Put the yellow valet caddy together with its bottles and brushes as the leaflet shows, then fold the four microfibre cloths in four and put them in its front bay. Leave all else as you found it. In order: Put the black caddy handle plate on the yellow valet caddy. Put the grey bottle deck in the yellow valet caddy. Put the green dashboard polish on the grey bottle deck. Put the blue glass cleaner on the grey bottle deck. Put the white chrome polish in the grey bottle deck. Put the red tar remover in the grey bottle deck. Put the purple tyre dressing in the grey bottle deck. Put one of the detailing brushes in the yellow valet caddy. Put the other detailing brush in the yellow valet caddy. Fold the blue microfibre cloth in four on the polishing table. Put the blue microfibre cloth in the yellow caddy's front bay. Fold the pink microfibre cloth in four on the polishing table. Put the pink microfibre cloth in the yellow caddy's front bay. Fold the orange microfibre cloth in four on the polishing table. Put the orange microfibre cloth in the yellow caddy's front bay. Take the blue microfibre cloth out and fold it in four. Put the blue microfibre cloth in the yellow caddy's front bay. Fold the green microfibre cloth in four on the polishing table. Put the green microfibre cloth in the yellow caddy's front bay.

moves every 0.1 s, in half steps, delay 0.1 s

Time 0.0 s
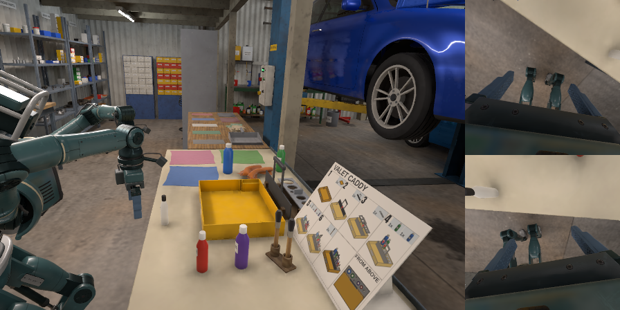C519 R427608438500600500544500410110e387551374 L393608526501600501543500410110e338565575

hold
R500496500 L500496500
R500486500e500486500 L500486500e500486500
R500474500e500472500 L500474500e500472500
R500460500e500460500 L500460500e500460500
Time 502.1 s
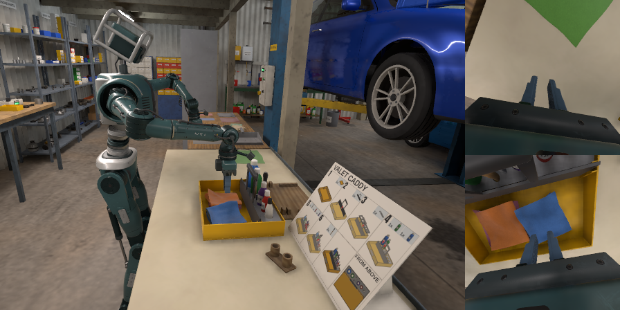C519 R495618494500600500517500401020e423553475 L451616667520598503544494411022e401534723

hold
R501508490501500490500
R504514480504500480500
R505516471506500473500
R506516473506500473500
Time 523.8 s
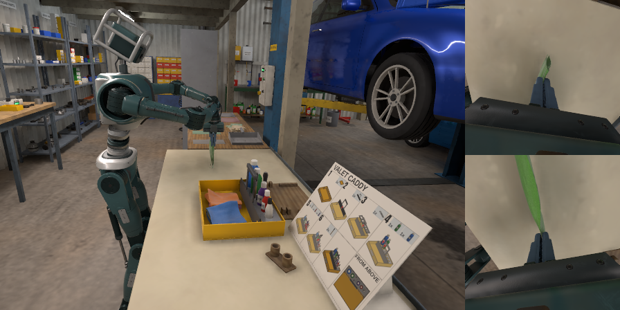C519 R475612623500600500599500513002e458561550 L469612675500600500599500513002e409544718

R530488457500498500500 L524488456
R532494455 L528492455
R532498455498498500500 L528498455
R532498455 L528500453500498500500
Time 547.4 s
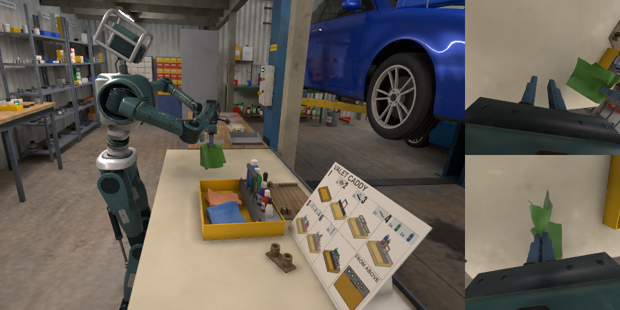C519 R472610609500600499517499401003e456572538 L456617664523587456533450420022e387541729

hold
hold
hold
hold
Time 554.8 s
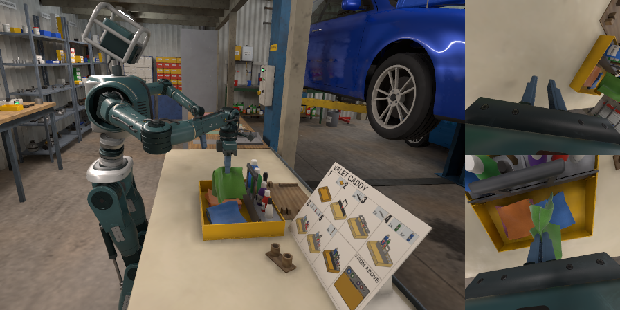C519 R495603504500600499517499402003e443556450 L463617628523587456533450420022e394541692

hold
hold
hold
hold
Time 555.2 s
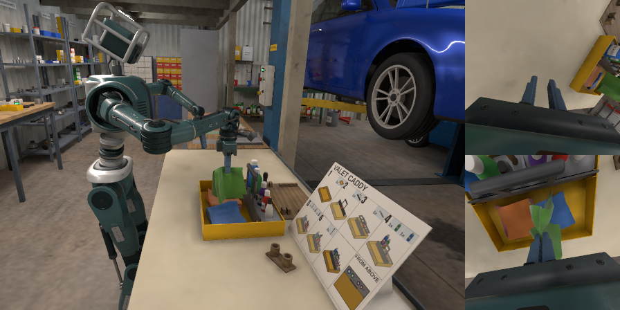C519 R495603504500600499517499402003e443556450 L463617628523587456533450420022e394541692

hold
hold
hold
hold
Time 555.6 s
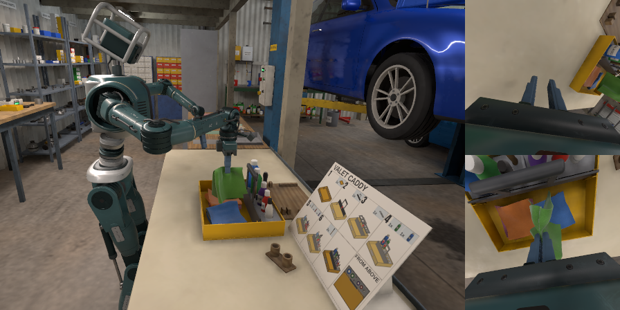C519 R495603504500600499517499402003e443556450 L463617628523587456533450420022e394541692

hold
hold
hold
hold
R501510492
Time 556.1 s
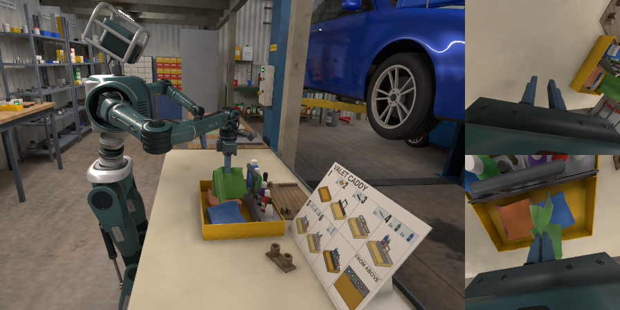C519 R495603504500600499517499402003e443556450 L463617628523587456533450420022e394541692

R500520484
R498524480502502502500
R498524480
R498524480
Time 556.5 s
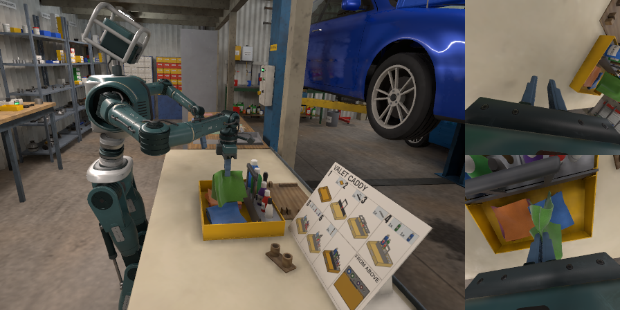C519 R495606501500600500517500401003e442556448 L463617628523587456533450420022e394541692

R500524482
R500524482
R500524482502500500500
R502524482504500500500
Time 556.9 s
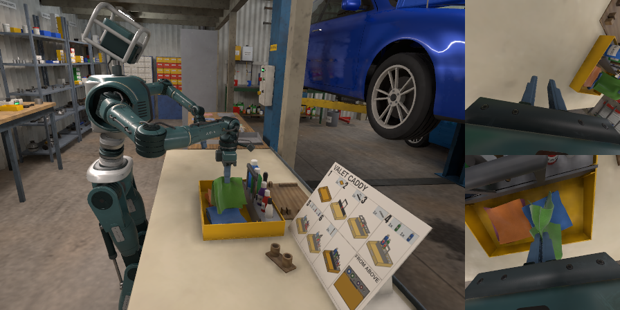C519 R495611497499600500517500401003e439558447 L463617628523587456533450420022e394541692

R502526484504500500500
R502526484506500501500
R502524484508500501500
R504522482510500501500
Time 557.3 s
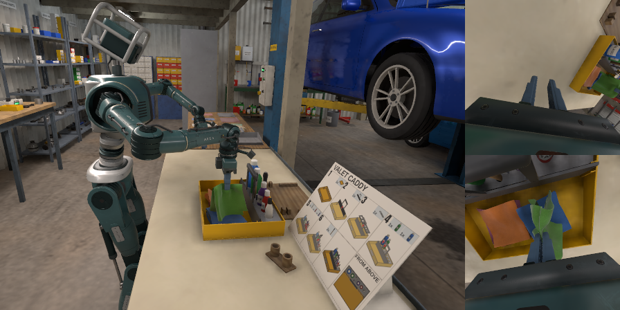C519 R495616494499600504517504401003e437559445 L463617628523587456533450420022e394541692

R504520482512500501500
R502520482512500503500
R502522482512500503500
R502522482514500503500
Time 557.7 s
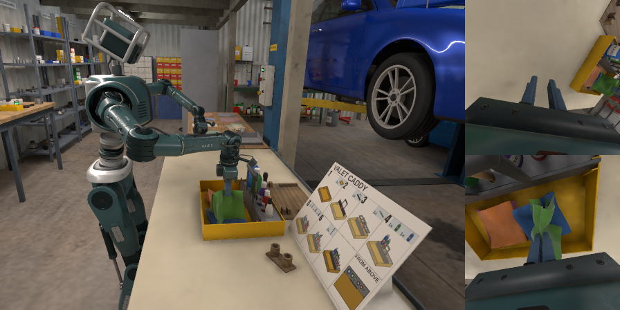C519 R496621490498599512517512402003e434560443 L463617628523587456533450420022e394541692

R504522482516500502500
R504520482516500500500
R504520484514500501500
R502522484516500502500
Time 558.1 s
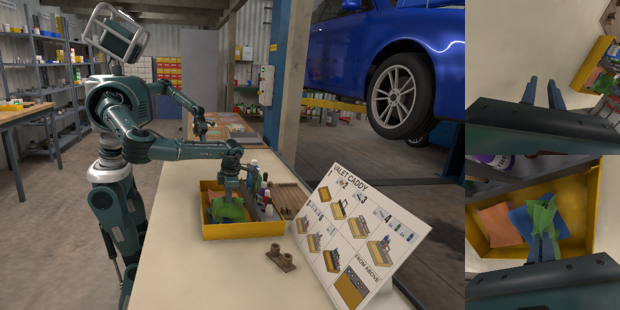C519 R496625486496597523517523404003e432561441 L463617628523587456533450420022e394541692

R503522486518500504500
R502522484520500504500
R504520484520500502500
R502522484520500502500
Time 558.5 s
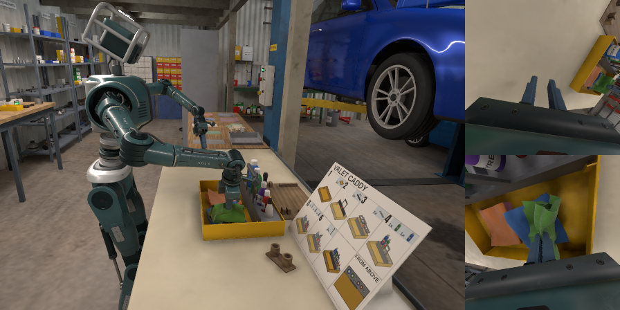C519 R497630483494594535516535408003e430563441 L463617628523587456533450420022e394541692

R503522486518500504500
R503522486520502504500
R503520486520502504500
R501522486518500502500
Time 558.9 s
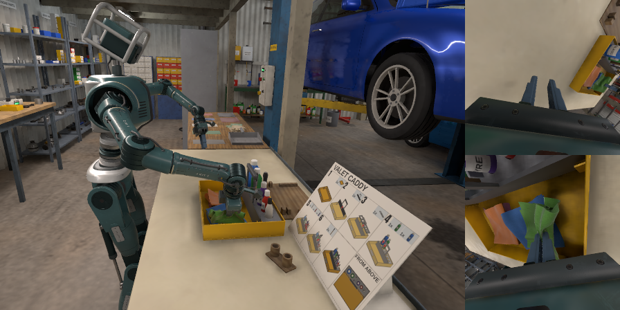C519 R498634480492587548514549414003e431566442 L463617628523587456533450420022e394541692

R503522488516500502500
hold
R500506498
hold
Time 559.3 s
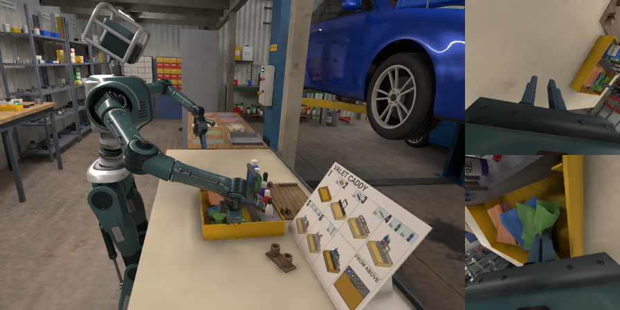C519 R498638477490581558513559420003e432570445 L463617628523587456533450420022e394541692

hold
hold
hold
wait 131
R500486504494498499500e497480492
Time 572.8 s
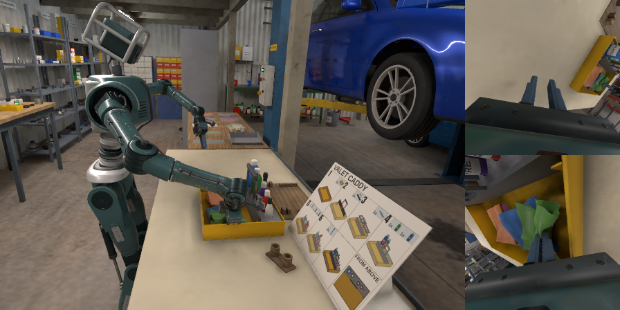C519 R498639477490581557513558420003e432569445 L463617628523587456533450420022e394541692

R499472510486498497500e497474486
R499464512482500496500e490472483
R497466514482500498500
R499468514482500498500
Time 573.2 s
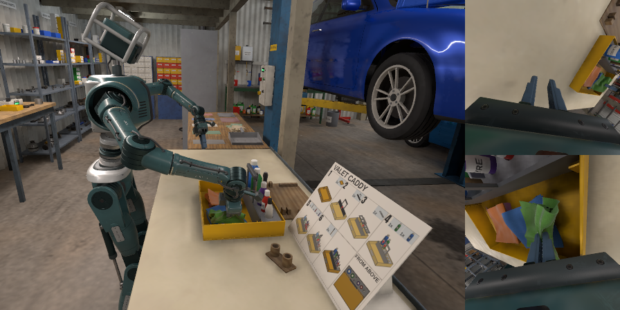C519 R498633479492587549515550414003e431565442 L463617628523587456533450420022e394541692

R500468516482498498500
R498470516482500496500
R496472518482500496500
R496472520482500496500
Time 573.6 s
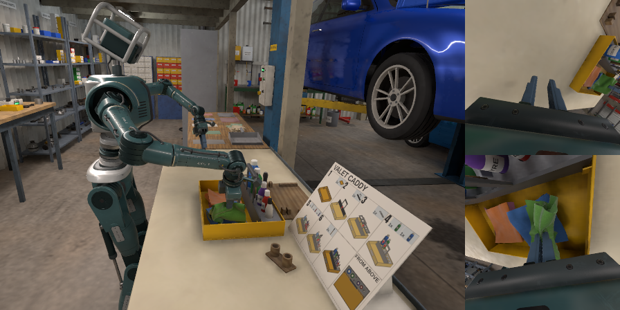C519 R497627482494593536516537408003e430561441 L463617628523587456533450420022e394541692

R496472520482500498500
R496470520480500498500
R496472522480500498500
R496472522484500498500
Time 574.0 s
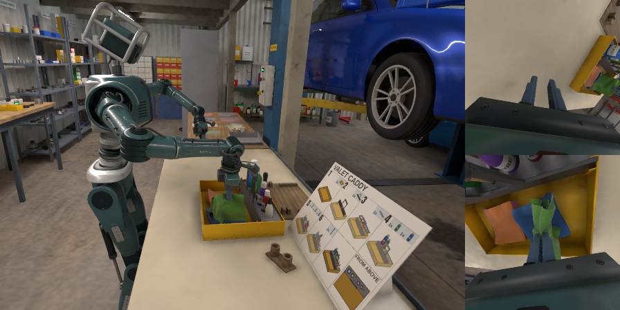C519 R496621487496597523517523404003e431559441 L463617628523587456533450420022e394541692

R496472522486498497500
R494472525486498497500
R494472525486500497500
R496474524486500497500
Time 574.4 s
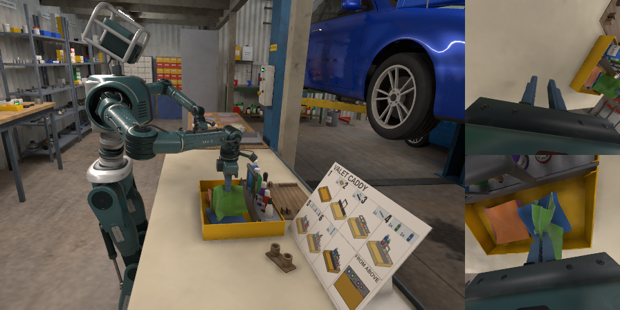C519 R495615492498599512518512402003e434558442 L463617628523587456533450420022e394541692

R496474524488500499500
R494476527490500499500
R495476529492500499500
R493478531492500499500
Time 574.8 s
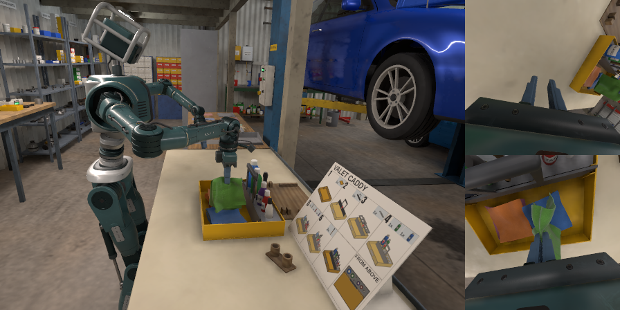C519 R495610497500600504517504402003e438557445 L463617628523587456533450420022e394541692

R493480533494500499500
R493486535496500500500e520492516
R495492535
R496496524
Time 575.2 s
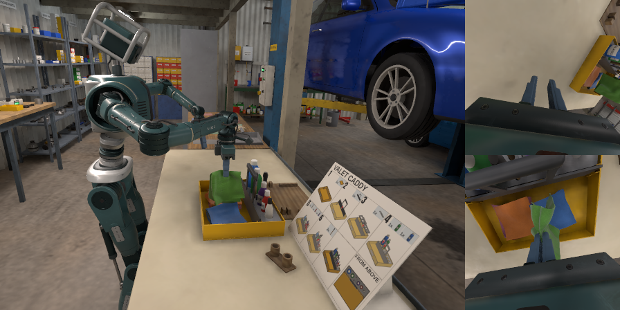C519 R493606504500600500517500402003e442556448 L463617628523587456533450420022e394541692

hold
hold
hold
hold
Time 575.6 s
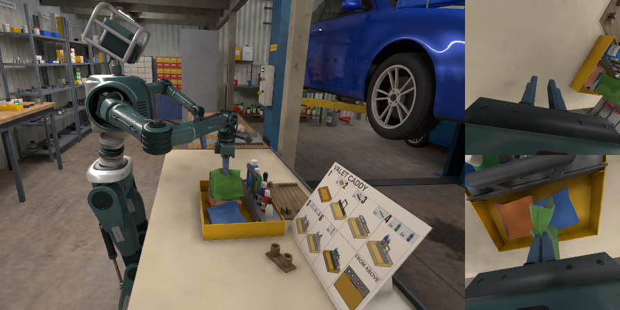C519 R493606506500600500517500402003e443556450 L463617627523587456533450420022e394541692

hold
hold
hold
hold
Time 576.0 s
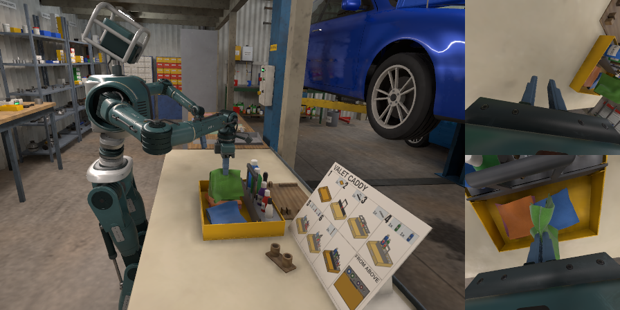C519 R493606506500600500517500402003e443556450 L463617628523587456533450420022e394541692

hold
hold
hold
hold
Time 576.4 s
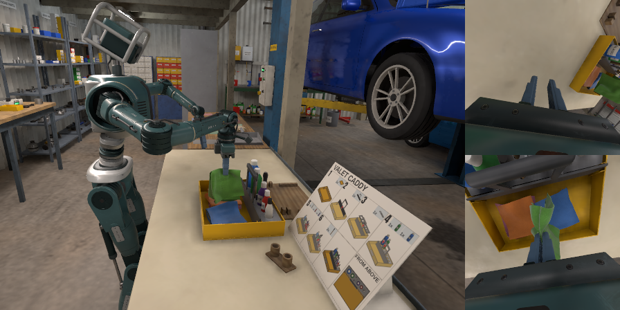C519 R493606506500600500517500402003e443556450 L463617628523587456533450420022e394541692

hold
hold
hold
hold
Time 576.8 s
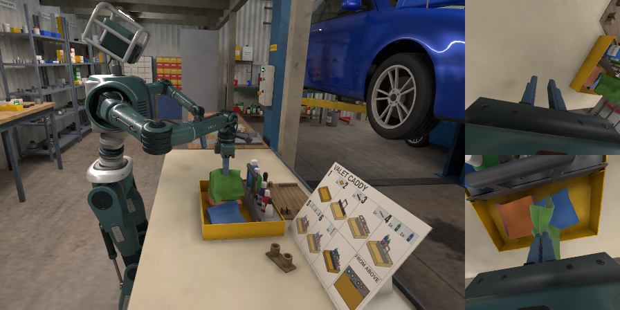C519 R493606506500600500517500402003e443556450 L463617628523587456533450420022e394541692

hold
hold
hold
hold
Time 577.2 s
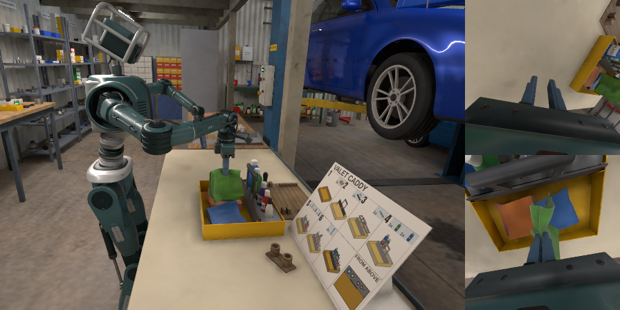C519 R493606506500600500517500402003e443556450 L463617628523587456533450420022e394541692

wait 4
R497498512
R496498524
R495496531
R495496531
R495496531500500498500
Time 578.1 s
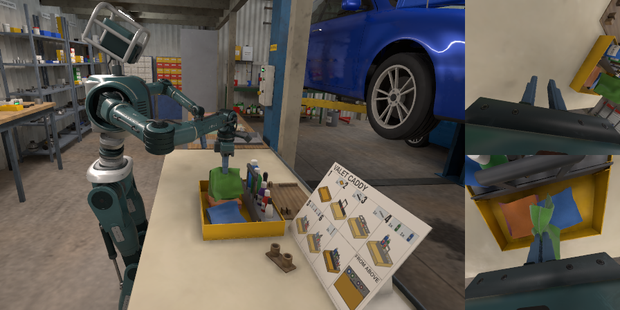C519 R492605510500600500517500402003e445557452 L463617628523587456533450420022e394541692

R494498527
R496504516
R498512504
R501518490
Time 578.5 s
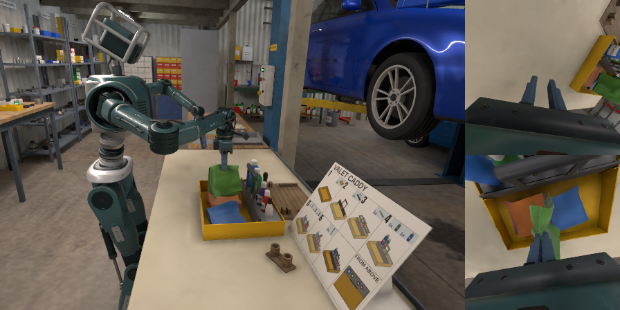C519 R491605515501600500517500402003e447557454 L463617628523587456533450420022e394541692

R504522482
R506520477502500500500
R504516476
R506512473502500500500
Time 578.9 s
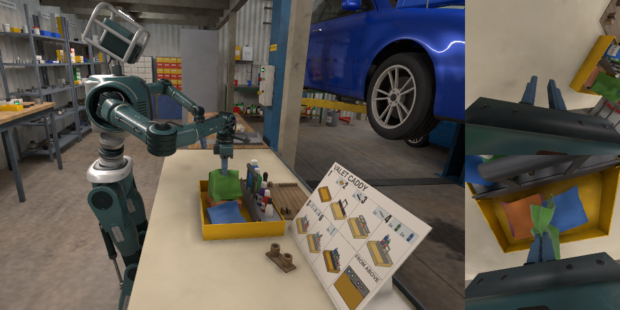C519 R492609512500600501517500402003e446559453 L463617628523587456533450420022e394541692

R505514471
R506516473504500502500
R504516474506500501500
R504514474506500501500
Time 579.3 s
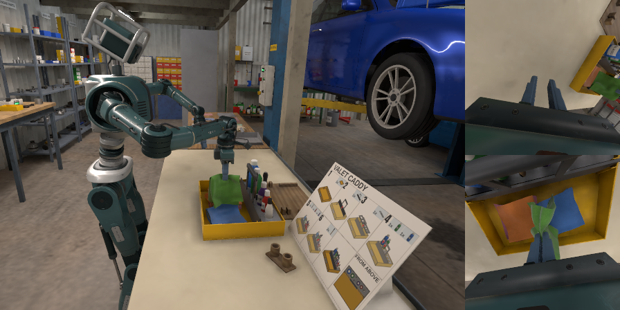C519 R493612507500600502517502402003e442559450 L463617628523587456533450420022e394541692

R504514476506500499500
R506514475506500501500
R506516477508500501500
R504516478508500501500
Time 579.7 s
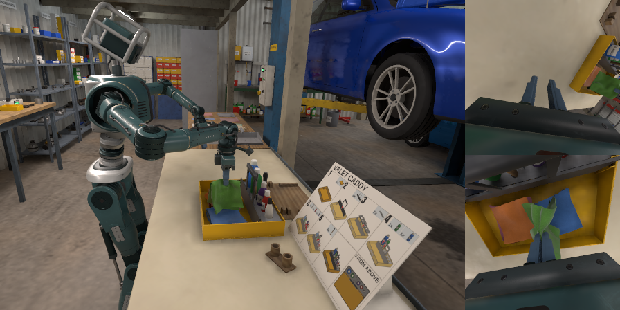C519 R494615501499600507517507402003e439559447 L463617628523587456533450420022e394541692

R504518478510502501500
R504516478510502501500
R504518478510500501500
R504518478510500501500
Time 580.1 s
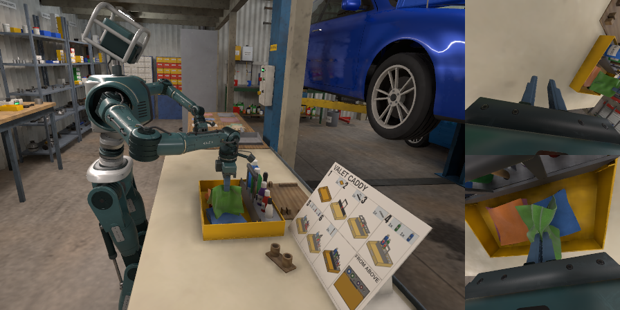C519 R495619497498599514516514402003e436560444 L463617628523587456533450420022e394541692

R504518478512500503500
R504518480512500503500
R504518480512500503500
R504520480512500501500
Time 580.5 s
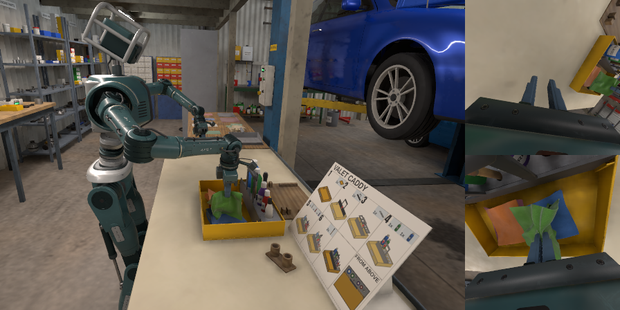C519 R495623492496597522516523404003e433560442 L463617628523587456533450420022e394541692

R504518482512500501500
R503512488508500501500
hold
hold
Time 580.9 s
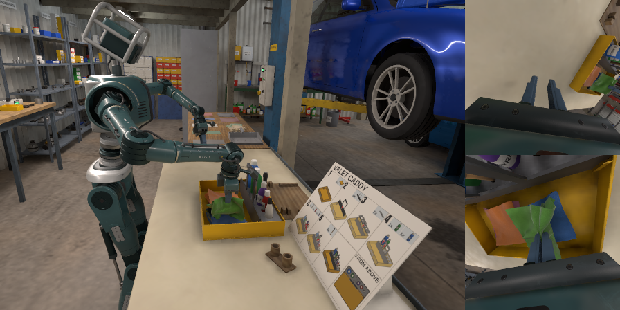C519 R496626488495595530516530406003e431561441 L463617627523587456533450420022e394541692

hold
hold
R501508494506500501500
R501516486514500503500
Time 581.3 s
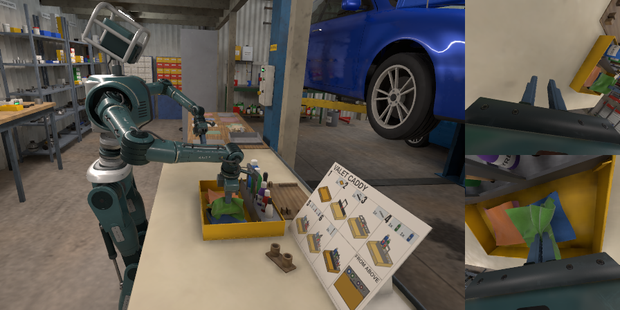C519 R496626488495595530516531406003e431561441 L463617628523587456533450420022e394541692

R502520482518500504500
R504518482516500502500
R502518484516500502500
R502518482516500502500
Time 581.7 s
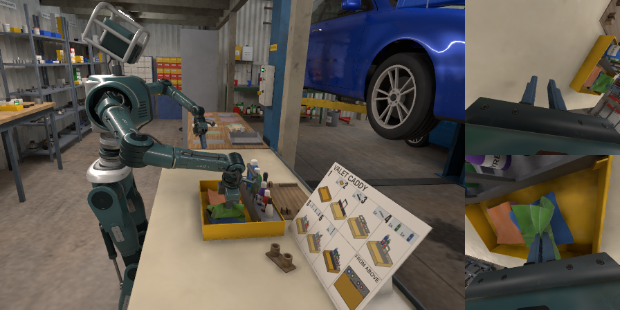C519 R497630485493591541516542411003e430563441 L463617628523587456533450420022e394541692

R502520482516500502500
R502520482514500503500
R502520484514500503500
R504520484514500503500
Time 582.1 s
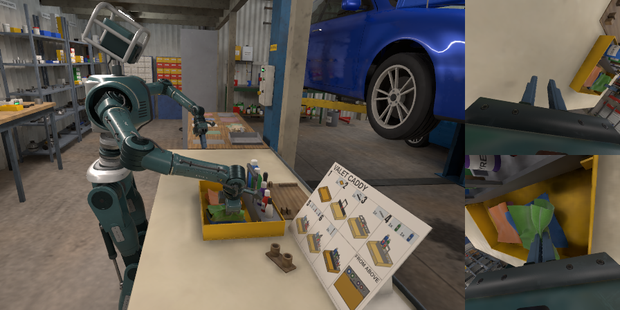C519 R497634481491585551515552416003e430566442 L463617628523587456533450420022e394541692

R504522484512500503500
R502520484510500503500
R501512490
R500504496502500500500
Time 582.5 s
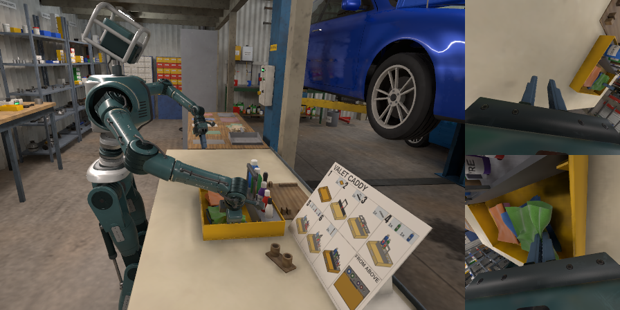C519 R498638478489580559513560421003e432569445 L463617628523587456533450420022e394541692

hold
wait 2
R500500500500500500519
R500498502
hold
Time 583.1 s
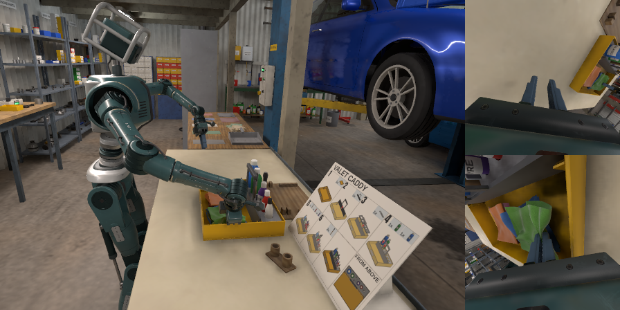C519 R498638478490580559514560421006e432570445 L463617628523587456533450420022e394541692

R500498502
R498498502
R498498504
hold
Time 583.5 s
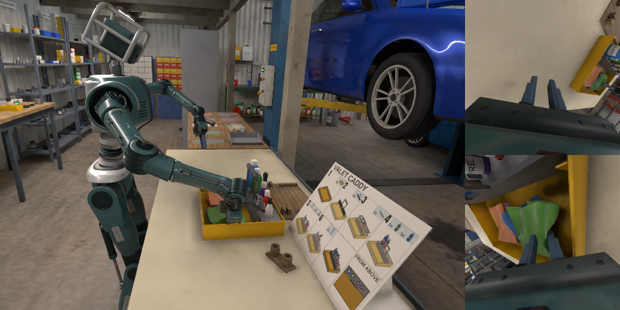C519 R498638478490580559514560421022e432570445 L463617628523587456533450420022e394541692

hold
hold
R503482488e504486496
R506466475
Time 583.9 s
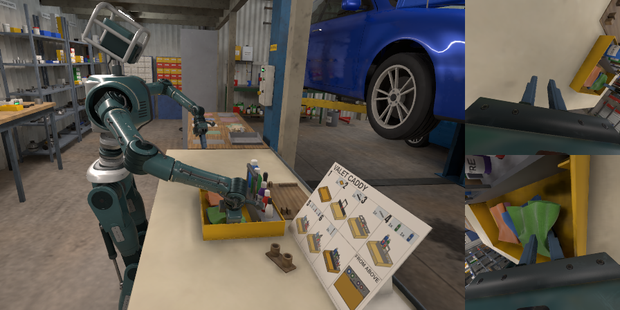C519 R497638478490580559514560421022e432570445 L463617628523587456533450420022e394541692

R506460473494500499500
R502464482487502495500
R501464492479502492500
R500466498473502490500
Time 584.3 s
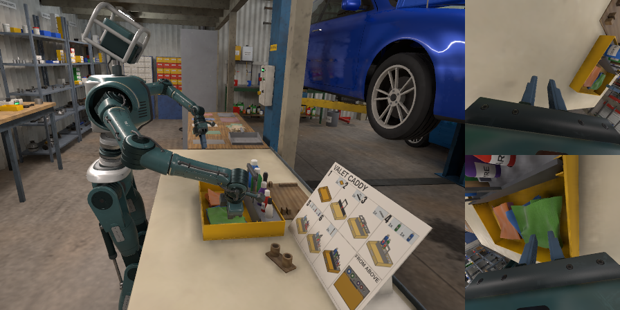C519 R498630474492584554514555417022e431565442 L463617628523587456533450420022e394541692

R500468502471502491500
R500468504471504491500
R497472514473502490500
R493476529475502488500
